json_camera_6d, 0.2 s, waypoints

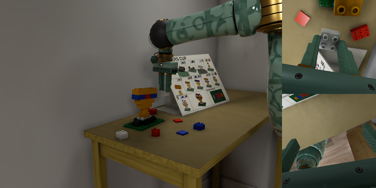R 534 -332 1341, 2 98 19, 81 -13 57, 110. L 105 -24 1131, 1 98 20, -63 -15 76, 30. Base. Camera 1134, -2 -98 -19
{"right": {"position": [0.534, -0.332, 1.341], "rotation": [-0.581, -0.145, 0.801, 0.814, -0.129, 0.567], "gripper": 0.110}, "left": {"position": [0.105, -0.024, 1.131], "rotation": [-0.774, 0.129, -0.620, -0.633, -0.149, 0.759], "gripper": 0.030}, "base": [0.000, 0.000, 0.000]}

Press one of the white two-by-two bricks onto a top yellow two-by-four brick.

{"right": {"position": [0.533, -0.332, 1.341], "rotation": [-0.581, -0.145, 0.801, 0.814, -0.129, 0.566], "gripper": 0.110}, "left": {"position": [0.097, -0.043, 1.122], "rotation": [-0.751, 0.133, -0.646, -0.660, -0.142, 0.738], "gripper": 0.000}, "base": [0.000, 0.000, 0.001]}
